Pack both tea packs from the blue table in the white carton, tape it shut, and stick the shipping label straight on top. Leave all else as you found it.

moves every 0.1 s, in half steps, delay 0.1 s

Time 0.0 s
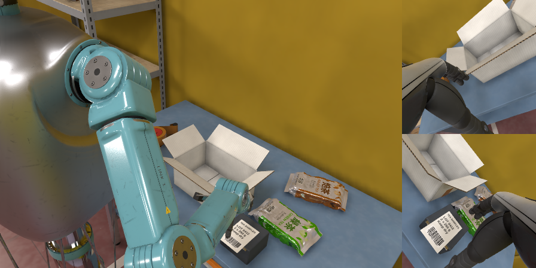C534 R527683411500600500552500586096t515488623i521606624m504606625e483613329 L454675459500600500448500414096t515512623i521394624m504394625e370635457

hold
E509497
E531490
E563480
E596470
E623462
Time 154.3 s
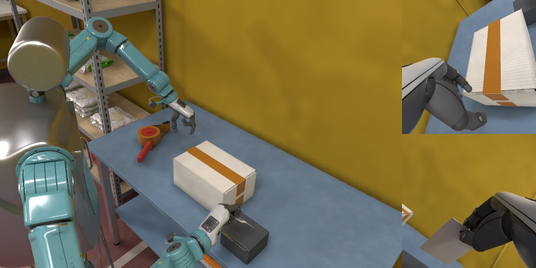C534 R524686417559557556542418539000t515544622i521554625m504556624e441669324 L485685528498600501402498518030t515484624i515423625m506456575e407597555

R495442557e567458504 L518504501t501489499i501510499m500500498e508514500
R490454574e565484526 L520504503t500498500i500502500m500500499e510518501
R487468590e559512550 L520502502500502500500t500495500i500505500e510516501
R487482598500500500500e552532568 L518504501t501481496i502518496m500500498e510518501
R486492602e544542581 L520504502t500495499i500505499m500501500e510518501
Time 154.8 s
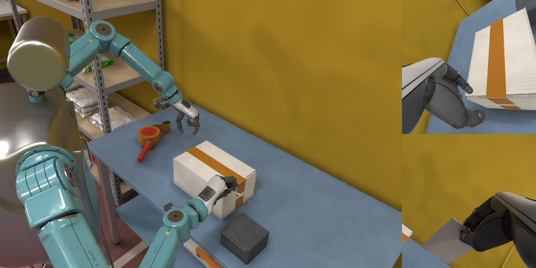C534 R522674435560557556542418539000t515544622i521554625m504556624e457663328 L490686529497600501402497518020t516478624i516429625m506456574e409600555

R486498604500502500500e536542587 L520504503t499505501i499494501m500500501e510518501
R486498602e530538593 L520502503500502500500e508516500
R486498602e525534596 L520502503e511516499
R486498602t500508497e521532597 L518504501e511518499
R486498602e516526600 L521504500e511518499
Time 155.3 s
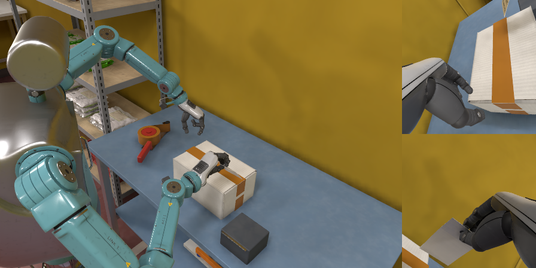C534 R518674462560557555542418539000t515544622i521554625m504556624e466674351 L495687529497600501402497520022t515478624i515427625m506456574e412604555

R486498602500502500500e509520602 L520504502e511520499
R486496602e505514603 L520504502500502500500e509518498
R484498601e501508602 L520502502e509518498
R487498600e499500601 L520502502e509518496
R489498578500502500500e503492578 L514502502
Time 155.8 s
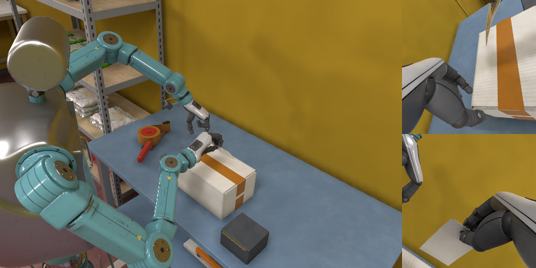C534 R515674489561557555543418538000t515544623i521554625m504556624e468678378 L501688529497600501402497520023t515479624i515427625m506456574e415609554

R493498540
L502500501
hold
hold
L500502500
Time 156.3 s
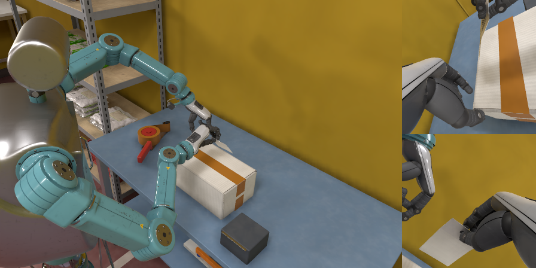C534 R514673496561557554543418538000t515544623i521554625m504556624e469677389 L502688530497600501402497520023t515479624i515427625m506456574e416611554

hold
hold
L499502502
hold
hold
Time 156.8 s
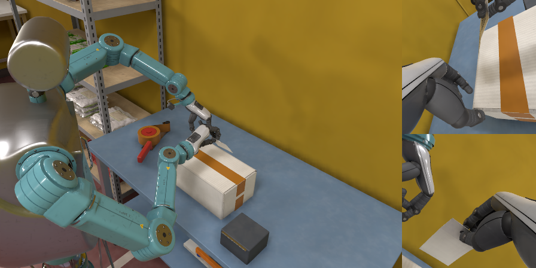C534 R514673496561557554543418538000t515544623i521554625m504556624e469677388 L502688530497600501402497520023t515479624i515427625m506456574e416611554

hold
R500524500
R499548498
R495560496
R491556493
R487554488e479516486
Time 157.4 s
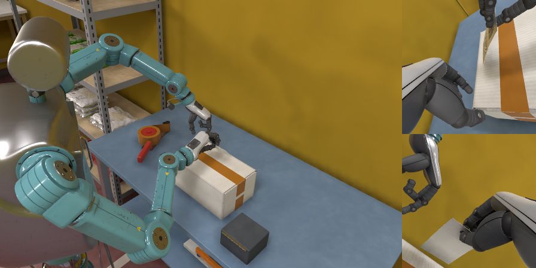C534 R513681496561557554543418538000t515544623i521554625m504556624e465680388 L502688530497600501402497520023t515479624i515427625m506456574e416611554

R482554483e480514482
R479552480
R479548480 L504502495
R487530488 L523506471
L543512441
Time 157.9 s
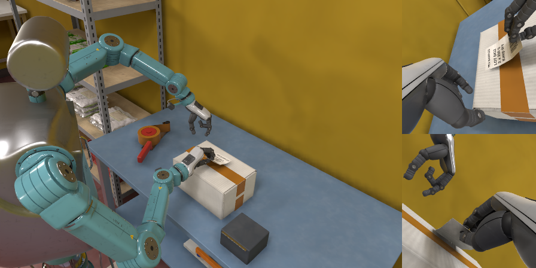C534 R509694492561557554543418538000t515544623i521554625m504556624e459685383 L502689530497600501402497520023t515479624i515427625m506456574e416611553

R500500500 L554518426
L554518424e563508445
L554516426e560512442
R500500500 L551518429e553518442
L539528440e543524450
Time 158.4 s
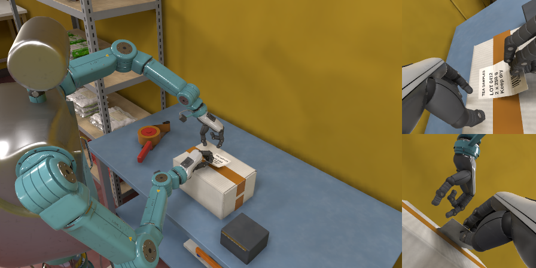C534 R508696491561557554543418538000t515544623i521554625m504556624e458686383 L515692512497600501402497520023t515479624i515427625m506456574e431614541

L524536457e529524462
L510538478e517522478
L502536492e507520490
L499524498e504510495
Le500510500
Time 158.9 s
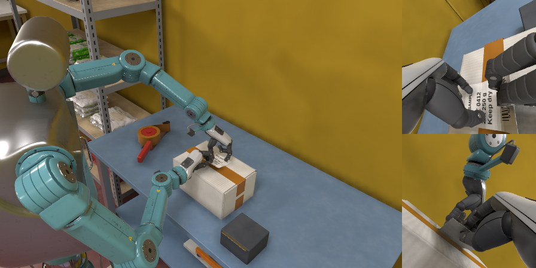C534 R508696491561558554543418538000t515543623i521553625m504556624e458685383 L521699503497600500402497520023t514480624i515428625m506456574e438619533

hold
Lt502498500
hold
Rt501505499i500495498m500499500 Li500498501
R500496500t499500500i500499500m500499500 Lt502497500
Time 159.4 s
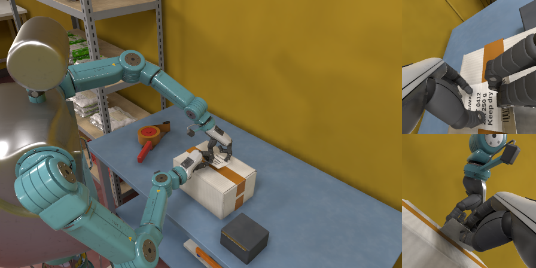C534 R508696491561558554543418538000t514543623i521553625m504556624e458686383 L521699502498600501402498520024t514481624i515428625m506456574e438619533

Rt500499500i500501500m500501500 Li500497501
Rt500500499i500502500m500503500
Rt501500499i500503500m500504500 Lt503496500
Rt501499499i500504500m500504500 Li500496500
Rt501499499i500504500
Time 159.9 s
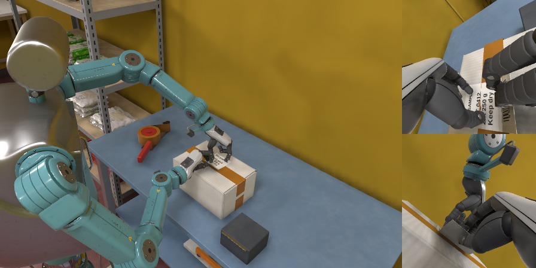C534 R508696491561557554543418538003t513538624i521555625m504558624e459686383 L521700502498600500402498520024t514481624i515428625m506456574e438619533

Rm500501500 L496520501499500502500
Rm500499500 Lt503495500
Rt502502499m500499500 Li499496501
Rt502503498
hold
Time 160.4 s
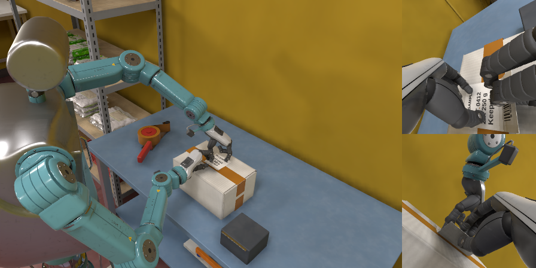C534 R508696491561557554543418538009t514535624i521559625m504559624e459686383 L521700503498600500402498520023t515480625i515428625m506456574e438620533

Rt502504499
Rt501505499 Lt503496499
hold
hold
R494500492t501504499 Li499495501
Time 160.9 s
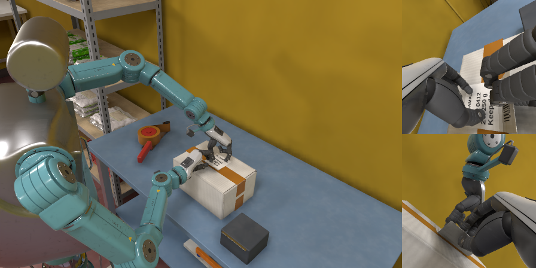C534 R508696491561557554543418538007t514537623i521559625m504559624e459686383 L521700502499600500402499521020t517477624i515429625m506456574e438620533

R479498480 Li499494501
R468494466 L495518503t500501500
R459492453500498500500 Lt499502500i500493501
R457496438e488502432 Lt498503501i500493501
R459504422500496500500
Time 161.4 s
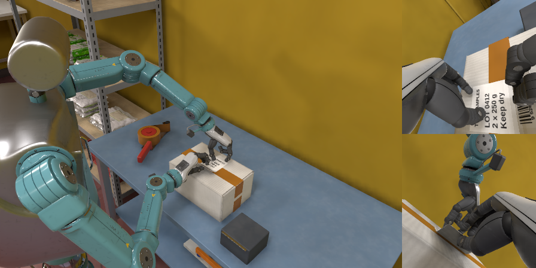C534 R503695485561557555543418538007t515537623i521559625m504559624e456687377 L521700502499600500402499521020t517477624i515428625m506456574e438620533

R472526428
R488556455
R500570485t499500500
R511566505t499499501 Li499496501
R516548511t499498501 L495516503
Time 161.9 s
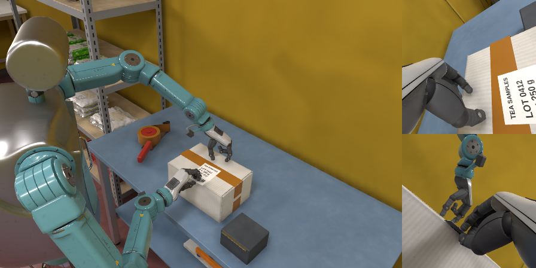C534 R496704472560557556542418539004t515541622i521559625m504560624e451688363 L521700502499600500402499520023t516479625i515426625m506456574e438620533

R512544508t499498501 L499512502i499497501
Rt500498500i500495499m500492498 L493510496i500499500
Ri499493499m500490498 L478510481e493496510
Ri499492499m501488498 L465510468i501502500e490494514
Rt501496501i500497499m501496499 L460508464
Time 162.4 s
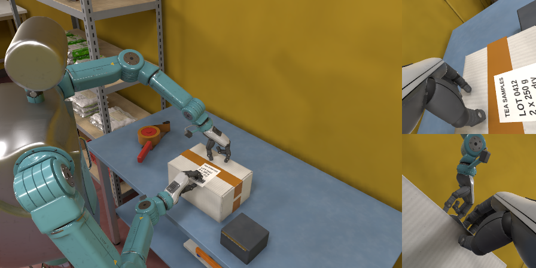C534 R497705473562554557539416537012t514538623i521564625m503566625e450689365 L518700501499600500402499520025t516479625i514422626m506456574e438619534

Rt501501500i500495498m501497499 L460508464i502505500
Rt501502500 L460508464i502506500
Rm500496499 L468508472i502506499
L483508487i501506499
R511532505i500493499
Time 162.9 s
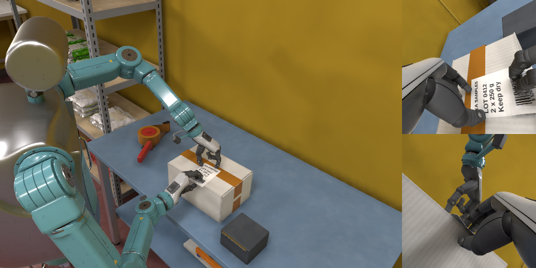C534 R497706473562554557540416537015t515538623i521567625m504569625e450689365 L509700492499600501402499520026t516479625i514421626m506456574e435617537

Li504512499
Li504513499
Li504515498
Li504516498
R510524503i500494500m500496500 L494502492t500505499i505512498
R504492493i500498500m500499500e512490487 L490472497t499511500i505506499
R502454480t500499500i500501500m500501500e519482470 L482440503t500516500i506499500
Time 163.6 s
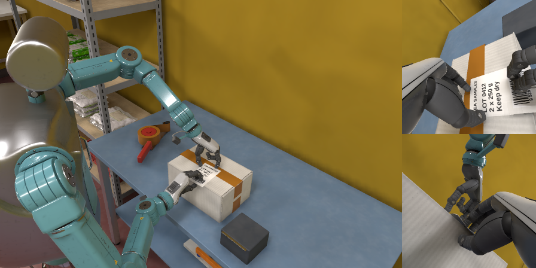C534 R497706473561555557540416537016t515538623i521568626m504570625e450689364 L509699492498600501402498519028t515481624i514421625m506456574e435617537

R521436460t500498500 L473430530i501488501
R547440444t500488501i500507500m500507500 L456448548i498486501e450454544
R567454438t500481501i500512500m500511500 L447468562i497491500
R574460435t500477501i500516500m500515500 L444476567t500501500
R575462434t500478501i500517500m500517500 L441478569e423502560
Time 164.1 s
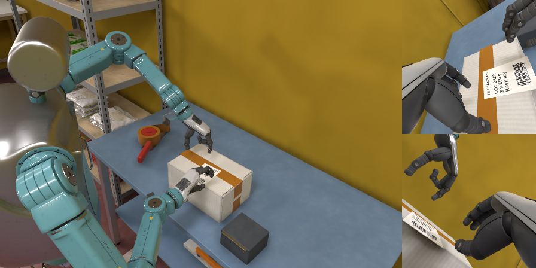C534 R507692460560557556542418539037t515525624i521576626m504578625e457682353 L499686502498600500402498520047t515496625i516412626m506456574e425607546

R575460434t500484500i500512500 L439480570
R574460435t500490500i500505500m500506500e524444451 L439482570
R574462435m501500500e521446454 L441480569e413508542
R575462434m500498500e516450459 L441480569e410518539
R569466438e510458465 L442484565
